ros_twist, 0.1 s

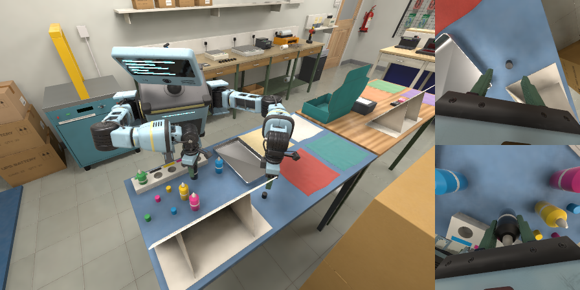R 457 9 82, -1 0 -100, 86 -51 0, 39. L 629 298 109, 0 0 -100, 87 -49 0, 60. Base. Camera 1089 -61 740, -75 22 -63, 29 96 -1

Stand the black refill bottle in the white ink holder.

right_twist: {linear: {x: -0.043, y: -0.133, z: 0.077}, angular: {x: 0.00, y: 0.00, z: 0.00}}
right_gripper: {position: 0.034}
left_twist: {linear: {x: 0.000, y: 0.000, z: 0.000}, angular: {x: 0.00, y: 0.00, z: 0.00}}
left_gripper: {position: 0.060}
cmd_vel: {linear: {x: 0.000, y: 0.000}, angular: {z: 0.00}}
